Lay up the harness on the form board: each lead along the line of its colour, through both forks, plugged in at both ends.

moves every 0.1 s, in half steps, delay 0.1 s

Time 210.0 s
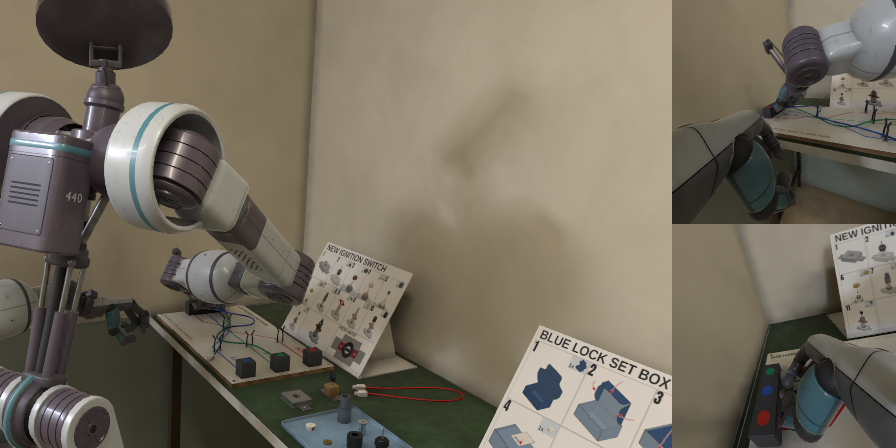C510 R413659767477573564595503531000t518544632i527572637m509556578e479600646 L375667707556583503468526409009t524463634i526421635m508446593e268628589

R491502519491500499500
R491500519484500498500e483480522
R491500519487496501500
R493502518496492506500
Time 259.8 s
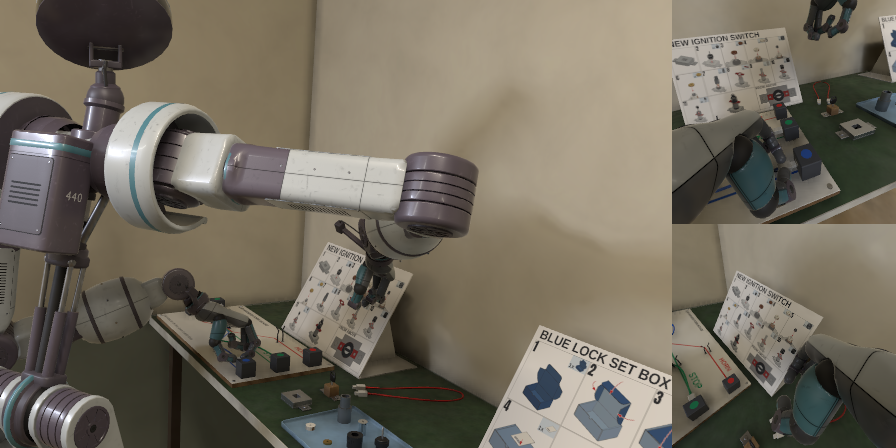C510 R525617646469595510552509585011t524536634i526580635m509554593e543530508 L451663660525591467414505449001t527458633i527429636m508444578e312646626

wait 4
L499500498
L501500497
L503500497
L502500495
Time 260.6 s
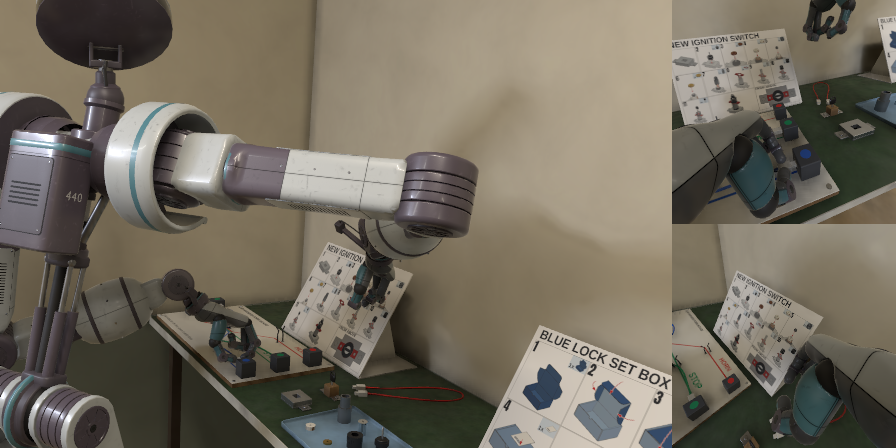C510 R525617646469595510552509585011t524536634i526580635m509554593e543530508 L451663660525591467414505449001t527458633i527429636m508444578e312646625

L502500495502500499500
L502500495503500497500t500490496
L502500495502502495500t501488495i502511494
L502502495t501487494i502513493
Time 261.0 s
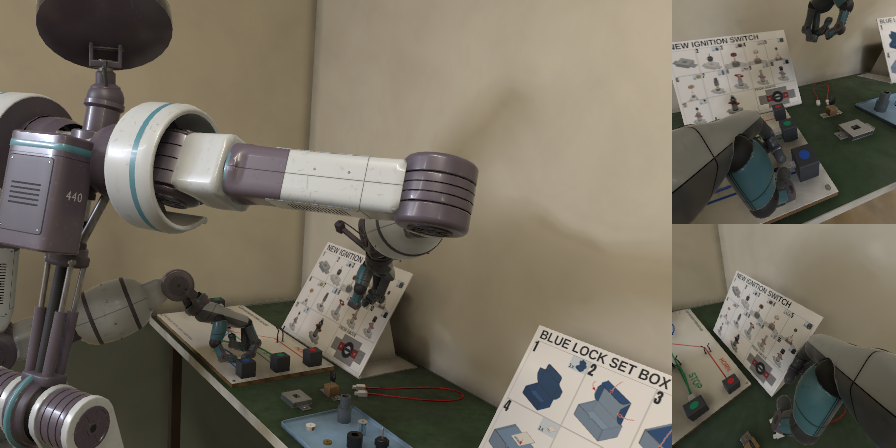C510 R525617646469595509552509585011t524536634i526580635m509554593e543530508 L451663659526591468414507449001t526458633i527429636m508444578e311646624

L504502494499500503500t502485493i503515492
L504502494497500508500t502483492i503516490
Lt502482491i503518489
L501500493500500500500i499519488
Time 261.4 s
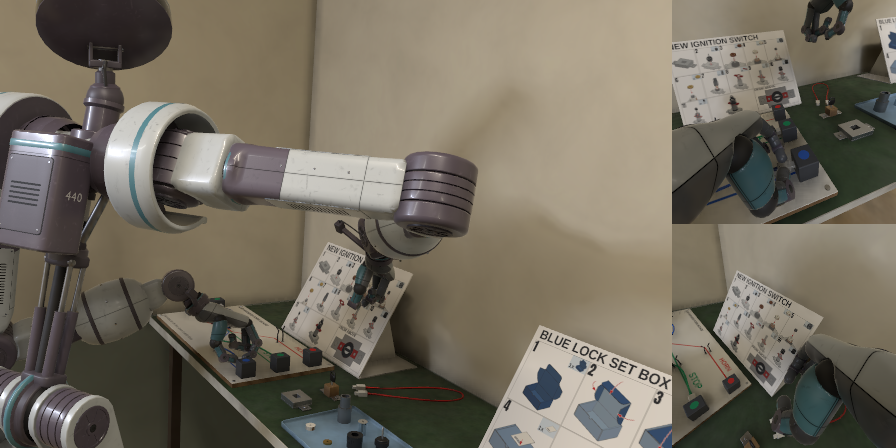C510 R525617646469595509552509585011t524536634i526580635m509554593e543530508 L452663660524591467414505449000t526456633i534429636m508444578e313647625

Lt503484492
Lt505483491
hold
hold
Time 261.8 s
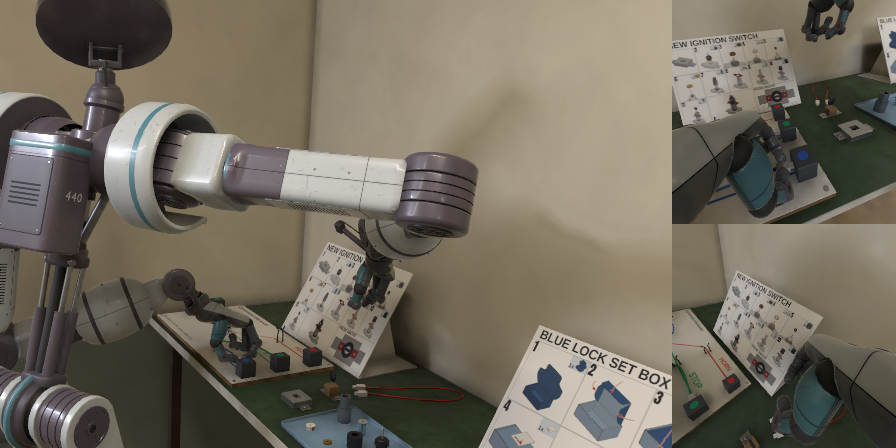C510 R525617646469595510552509585011t524536634i526580635m509554593e543530508 L451662659525591467414505449000t525456633i527428636m508444578e313647625

hold
hold
hold
L505502491
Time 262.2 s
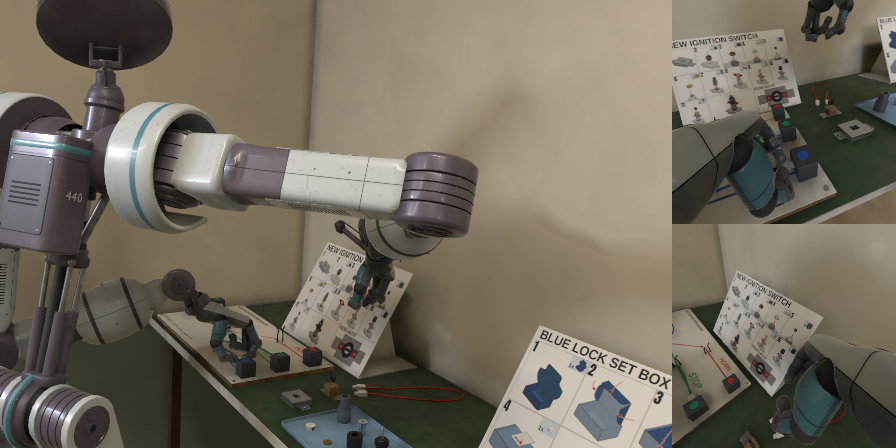C510 R525617646469595510552509585011t524536634i526580635m509554593e543530508 L451663659525591467414505449000t525456633i527429636m508444578e313647625

L507502486
L510502483
L509502481500500500500
L509502481
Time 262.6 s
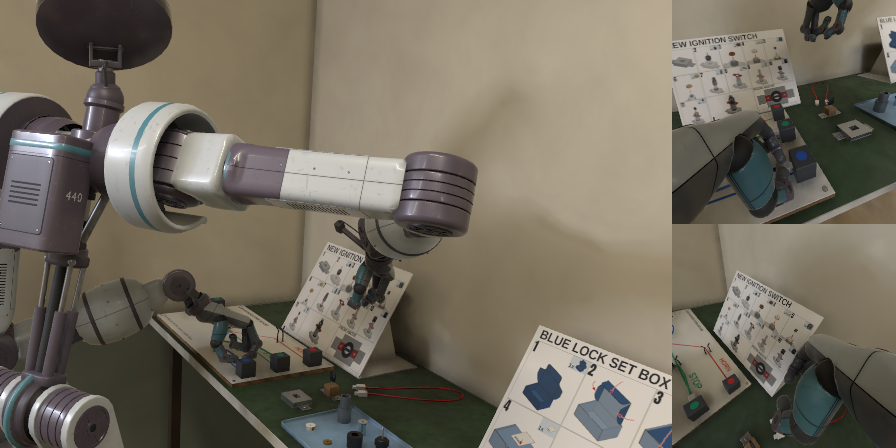C510 R525617646469595509552509585011t524536634i526580635m509554593e543530508 L452663658525591468414505449000t524456633i527429636m508444578e313647624

L508502483t503483491
hold
hold
hold
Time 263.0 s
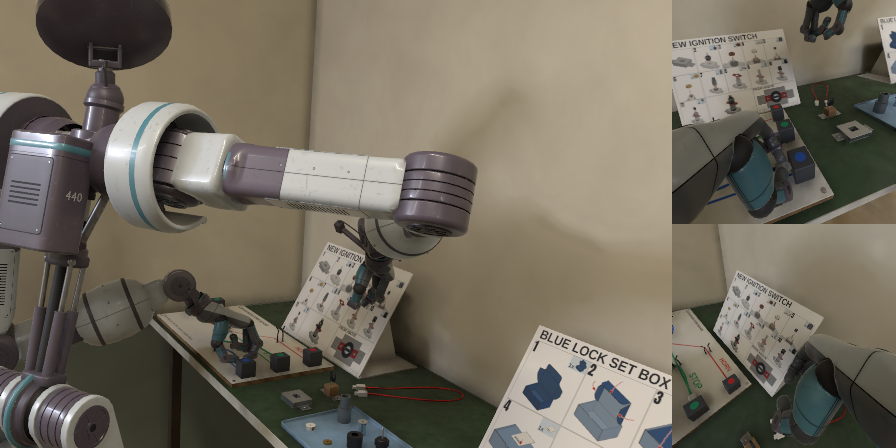C510 R525617646469595509552509585011t524536634i526580635m509554593e543530508 L452662658525591467415505448000t523456632i527428636m508444578e314647623

L504502489
L502502490
L502504490502500499500
L504504489
L505502487
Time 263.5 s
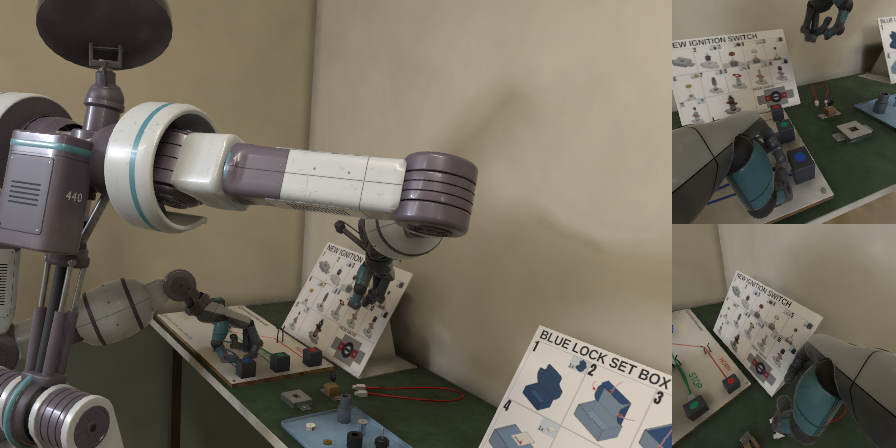C510 R525617646469595509552509585011t524536634i526580635m509554593e543530508 L452662658526591468415506448000t523457632i527428636m508444578e314647623

hold
L504500485510502502500
L504500485518500501500
L504500485513496499500
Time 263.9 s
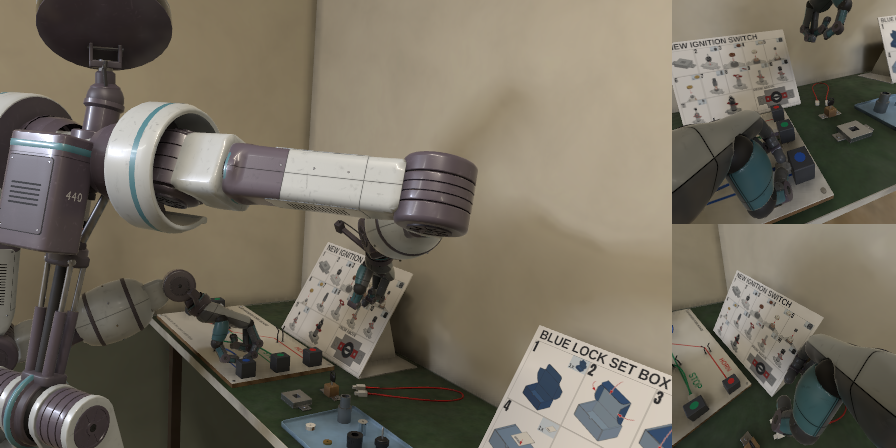C510 R525617646469595509552509585011t524536634i526580635m509554593e543530508 L452662658525593472415507448000t523457632i527428636m508444578e313647622

L503502486503494497500
L503504488493496494500
L503506488489498494500
L503506488485500496500
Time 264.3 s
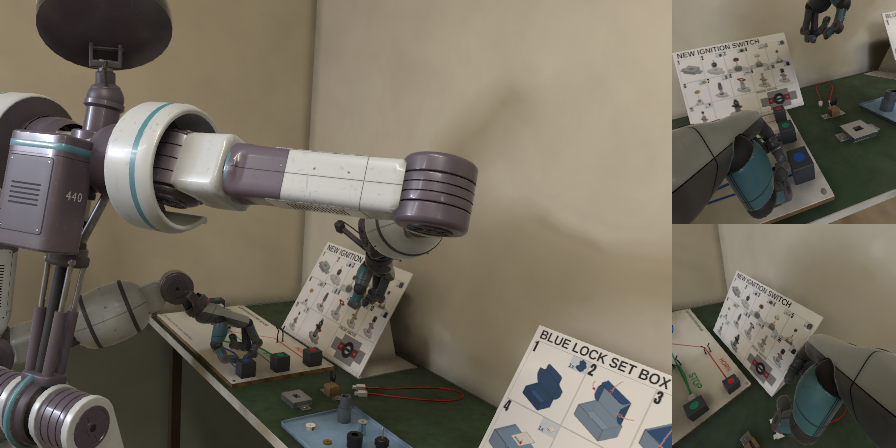C510 R525617646469595509552509585011t524536634i526580635m509554593e543530508 L453662658528592472417509445000t522456632i527428636m508444578e313647619

L504506489484504498500
L506506489487508501500
L506506489491510504500
L508504488496512506500
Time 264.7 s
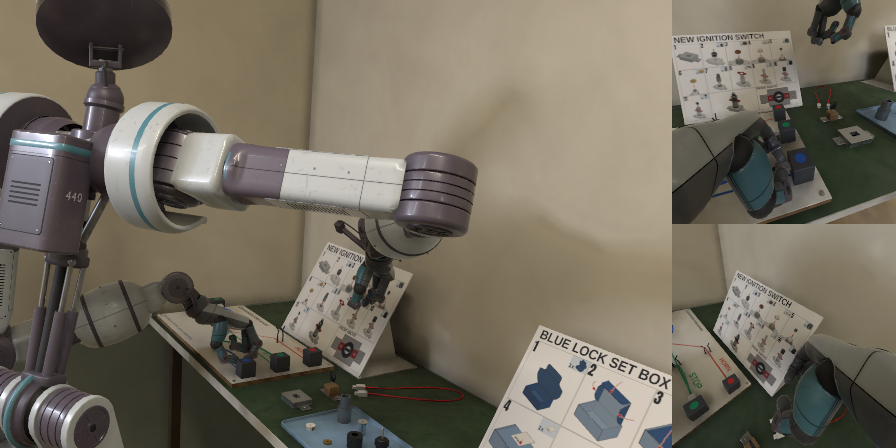C510 R525617646469595509552509585011t524536634i526580635m509554593e543530508 L453663658528588462416504446000t522457632i527428636m508444578e313647624

L508502488501512506500
L507500486507510506500
L507500486513506505500
L506498484516502502500
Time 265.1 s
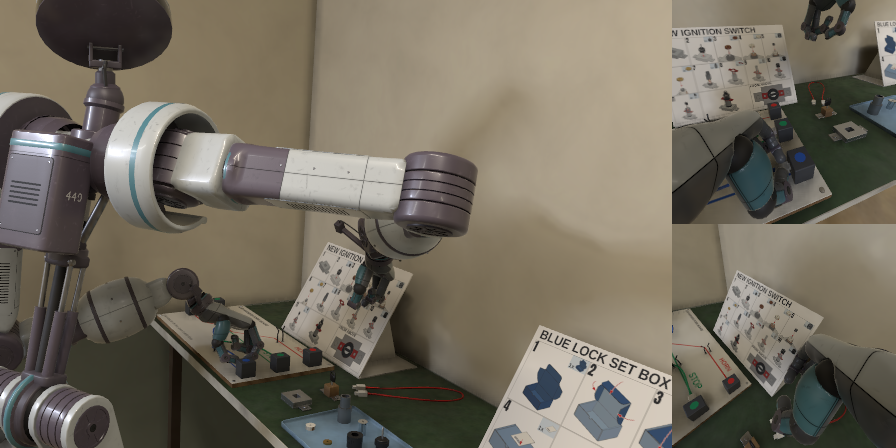C510 R525617646469595509552509585011t524536634i526580635m509554593e543530508 L453663658522590463412501452001t523457633i527428636m508444578e315646628

L506498484517498499500
L506498484513496501500
L504498485507494501500
L505502487497496497500
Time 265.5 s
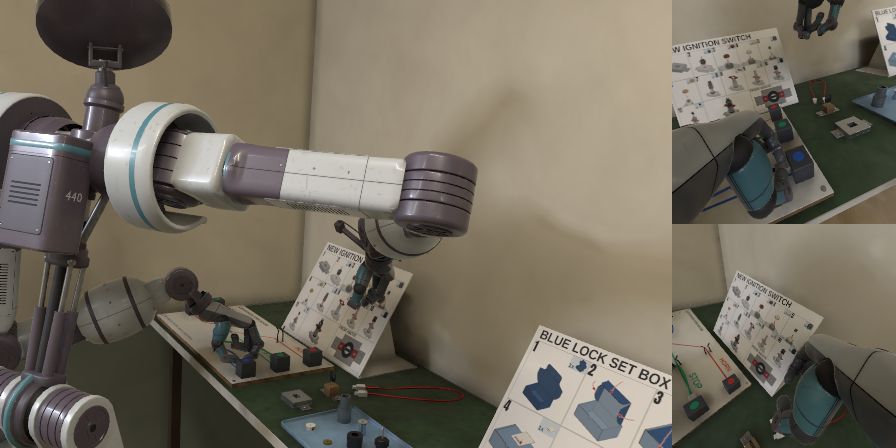C510 R525617646469595509552509585011t524536634i526580635m509554593e543530508 L453662658522594473414505450001t522457632i527428636m508444578e315647624

L504504489488500492500
L504504489
hold
hold
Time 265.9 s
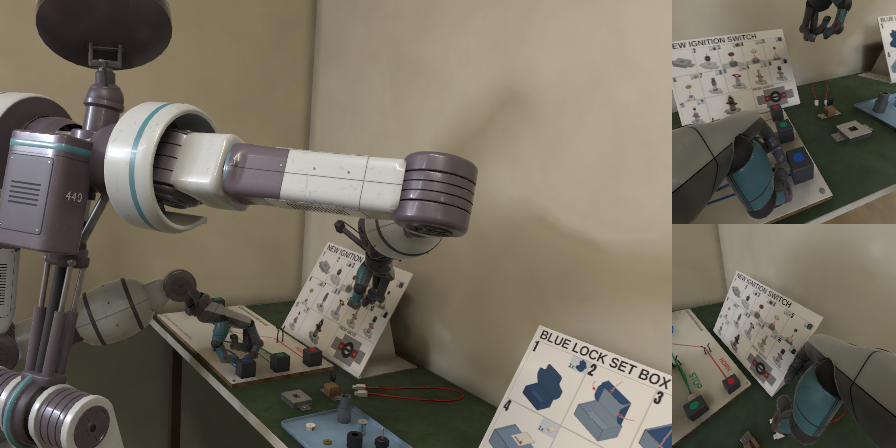C510 R525617646469595509552509585011t524536634i526580635m509554593e543530508 L453662657525591468415505448001t522457632i527428636m508444578e314647624

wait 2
L501502493
L498504496
L496504502
L495502504500500500500
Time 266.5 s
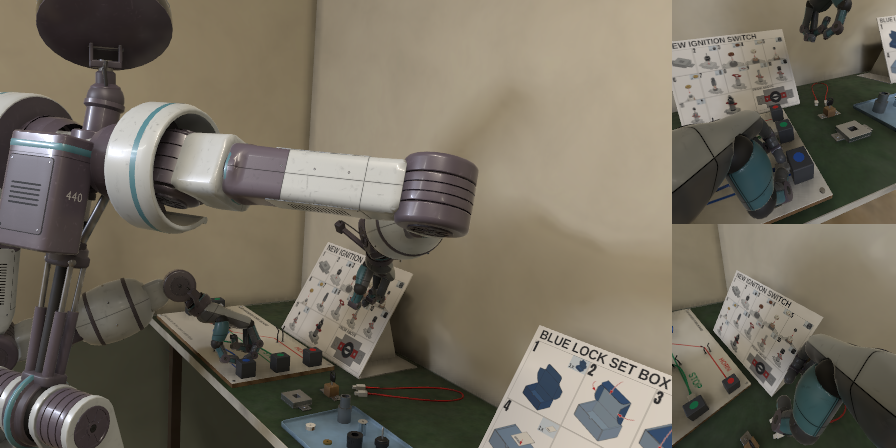C510 R525617645469595510552509585011t524536634i526580635m509554593e543530508 L452663658525591468414505449001t523457633i527428636m508444578e313647625

L495502504
hold
hold
hold
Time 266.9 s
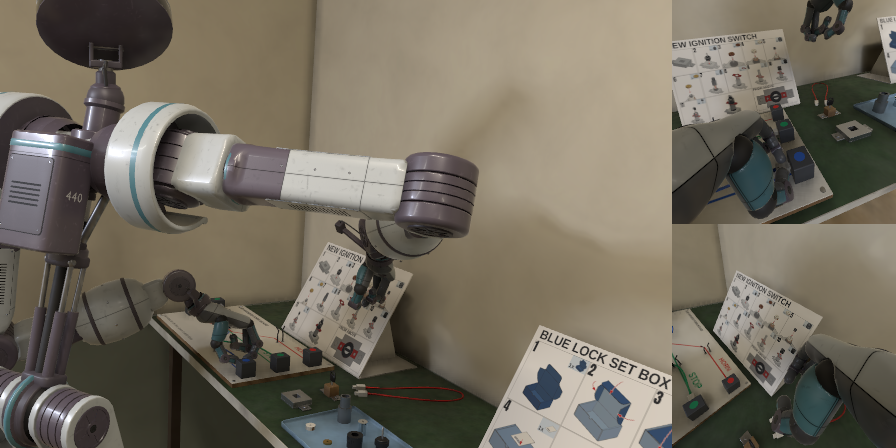C510 R525617646469595510552509585011t524536634i526580635m509554593e543530508 L452663658525591468415505448001t524457633i527429636m508444578e313647625

hold
L498502501t501491496i501510495
Lt499500500i500501500
L498502501t500501500i500499500
hold
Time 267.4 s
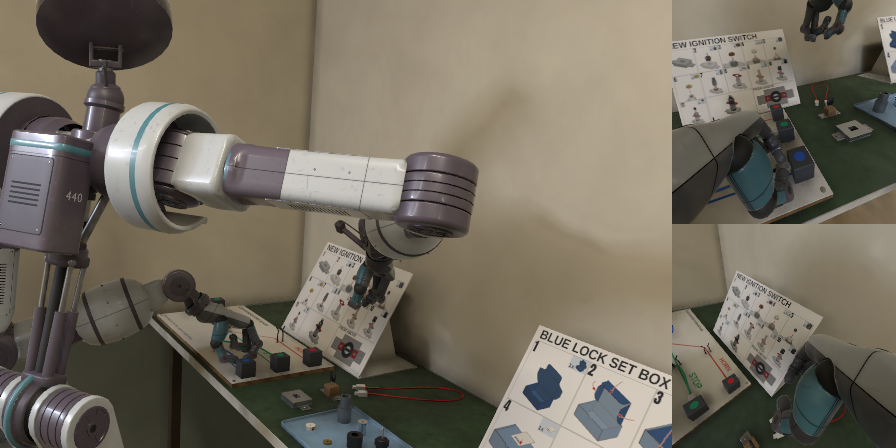C510 R525617646469595510552509585011t524536634i526580635m509554593e543530508 L452663658525591468415505448002t524458633i527428636m508444578e313647624

L498502501498498501500t500501500i500499500
L498502501496496502500t500501500i500499500
L499502503496494502500t500505500i500495499m500500501
L500500504497494503500t500506500i499493499m500501506
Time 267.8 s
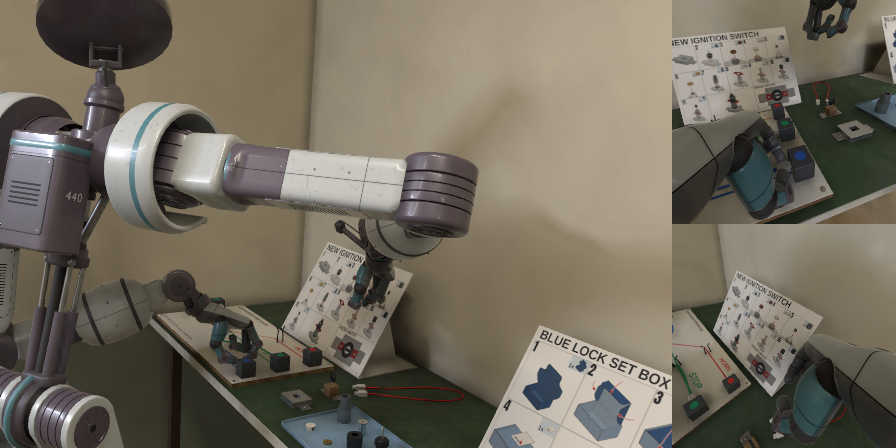C510 R525617646469595510552509585011t524536634i526580635m509554593e543530508 L452663658525591467416503445007t524461633i527424636m508444579e313647623

L497500503t500504500i499495499m500502509
L497500503498496501500t501500500i499499500m500502509
L497502503496494502500m500500507
L499502503497494503500t500498500m500500505
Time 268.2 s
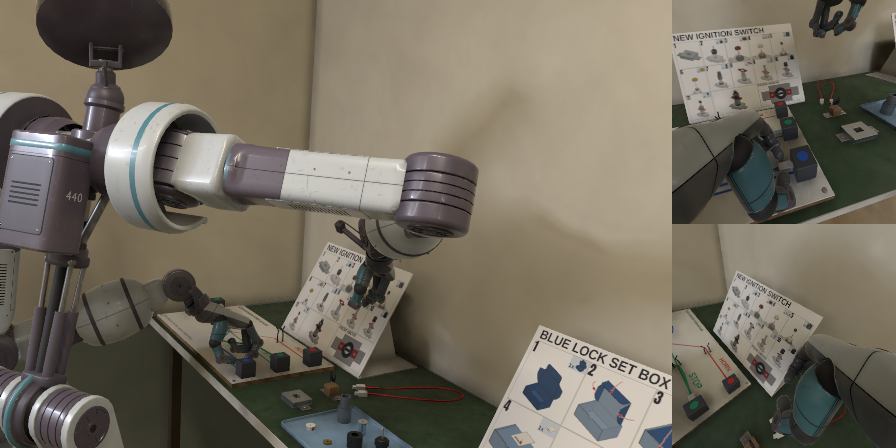C510 R525617646469595510552509585011t524536634i526580635m509554593e543530508 L451663659525591466418501443009t524463633i526421635m508446589e314647622

Lm500500504
L500500500500500500500
hold
L500500500
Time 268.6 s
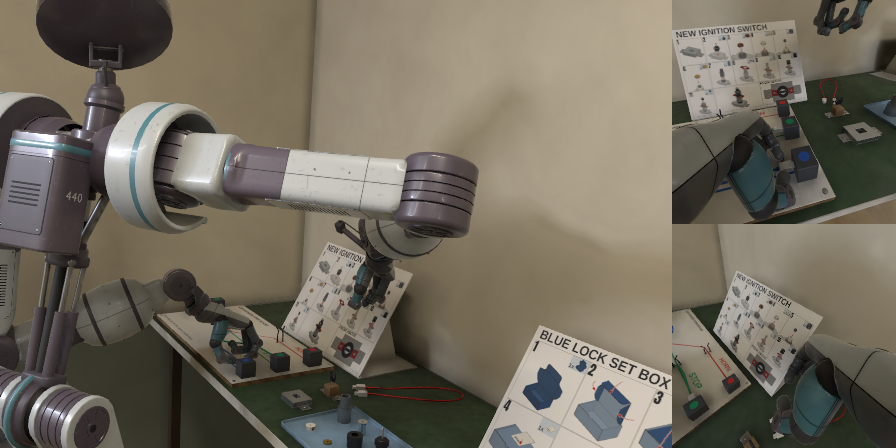C510 R525617646469595510552509585011t524536634i526580635m509554593e543530508 L451663659525591466419500442008t524462633i526421636m508446593e314647622

Li500502500
Lt500496500i501505500
Li501505500
Lt500496500i501505500
Lt500497500i500505500
